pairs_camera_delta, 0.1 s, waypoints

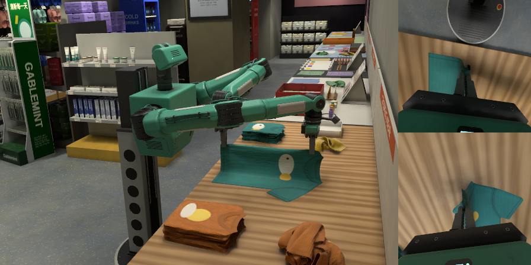R 472 77 1679, 5 96 29, -36 29 -89, 5. L 113 52 1813, 5 95 31, 35 -31 88, 3. Base. Camera 727, -5 -95 -30

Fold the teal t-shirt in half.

R: position x=-16 y=-29 z=-44 rotation rx=+0.6 ry=-0.2 rz=+0.4 grip=+1 | L: position x=-15 y=-17 z=-51 rotation rx=+0.1 ry=-0.4 rz=-0.2 grip=-3 | base forward=+0 left=-1 turn_left=+0.0
